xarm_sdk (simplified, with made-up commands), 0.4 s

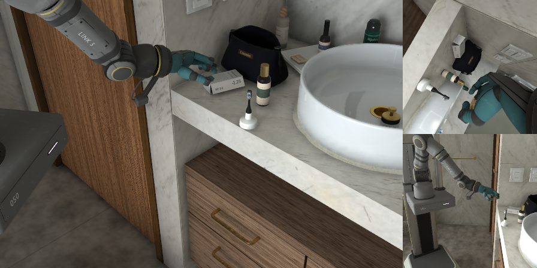R 492 285 930, 93 -1 -37, 2 100 4, 10, tips 14 23 90, 15 56 92, 6 37 62. Camera 645 -582 1411, -17 79 -58, 98 19 -3
arm.set_servo_cartesian([491.7, 285.3, 929.9, 173.6, 68.2, 172.7])
arm.set_gripper_position(109)
arm.move_thumb(14.4, 23.2, 90.3)
arm.move_index(14.6, 55.5, 91.5)
arm.move_middle(5.6, 36.7, 62.1)

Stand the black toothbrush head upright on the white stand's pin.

finish()
